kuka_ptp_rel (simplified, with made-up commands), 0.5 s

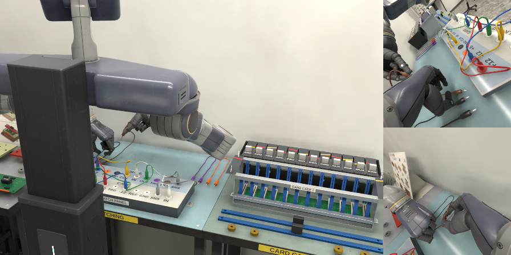R joints 8 58 -66 64 80 -49 33, 527 162 128, -42 64 -64, 89 43 -16, 0, tips 14 35 124, 16 55 125, 6 45 63, -10 43 56, -22 42 51. L joints 60 74 -102 79 114 -65 -81, 455 230 43, 0 0 -100, 1 100 0, 6, tips 18 -32 106, 18 -62 108, 6 -43 74, -10 -41 66, -21 -39 59. Torso joints 559. Base. Camera -829 -551 787, 88 28 -39, 31 -95 1

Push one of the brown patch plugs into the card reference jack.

R: GRIP(0.3)
L: PTP_REL {A1 -7.05, A2 -2.27, A3 1.90, A4 -9.97, A5 0.97, A6 -7.30, A7 -12.50}
L: GRIP(5.8)
